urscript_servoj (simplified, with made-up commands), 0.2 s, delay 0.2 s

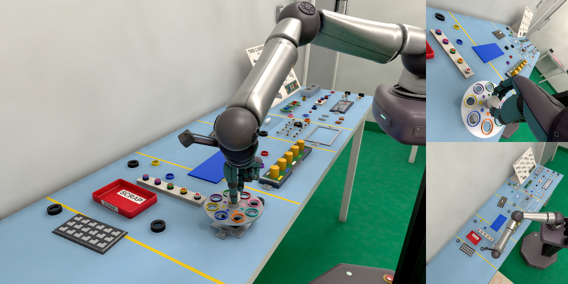R joints -18 78 54 64 108 -100 -16, 500 292 88, 0 0 -100, -1 -100 0, 20, tips 14 29 124, 24 65 126, 6 62 124, -10 43 56, -22 42 51. Torso joints 759. Base. Camera 420 962 517, 18 -90 -41, -98 -19 0
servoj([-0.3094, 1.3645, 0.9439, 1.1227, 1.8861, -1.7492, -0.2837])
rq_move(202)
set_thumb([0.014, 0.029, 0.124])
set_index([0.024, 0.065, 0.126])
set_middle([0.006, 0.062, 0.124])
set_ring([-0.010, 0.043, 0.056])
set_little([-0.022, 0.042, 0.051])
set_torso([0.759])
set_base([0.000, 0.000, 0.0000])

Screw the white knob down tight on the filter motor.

servoj([-0.2487, 1.4920, 1.0369, 0.7793, 2.3146, -1.8406, 0.4734])
rq_move(242)
set_thumb([0.024, 0.063, 0.109])
set_index([0.021, 0.044, 0.118])
set_middle([0.006, 0.049, 0.118])
set_ring([-0.011, 0.044, 0.055])
set_little([-0.021, 0.041, 0.052])
set_base([0.000, 0.000, -0.0002])
